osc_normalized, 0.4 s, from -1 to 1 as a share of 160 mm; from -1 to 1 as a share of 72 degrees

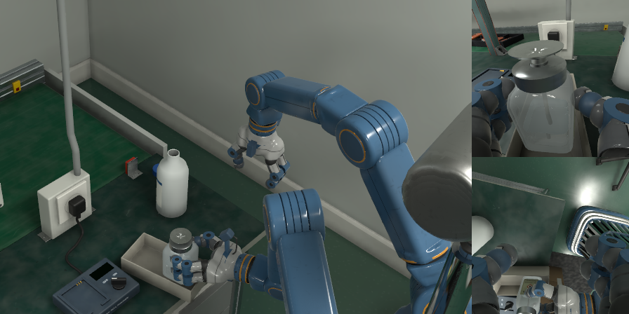R 531 -262 193, 0 0 -100, -99 -17 0, 66, tips 0 -45 115, 15 44 117, -16 44 117. L 524 -41 92, 95 29 -14, 29 -96 -3, 54, tips 0 32 115, 15 -44 117, -15 -46 117. Camera -183 787 1303, 45 -61 -65, -76 -65 8

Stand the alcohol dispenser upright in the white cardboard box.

[0.000, 0.000, 0.000, 0.000, 0.000, 0.000, -0.16, 0.000, 0.000, 0.000, 0.000, 0.000, 0.000, 0.000, 0.000, 0.000, 0.004, 0.000, -0.126, 0.005, 0.000, 0.005, 0.31, 0.000, 0.000, 0.000, 0.000, 0.000, 0.000, 0.000, 0.000, 0.000]
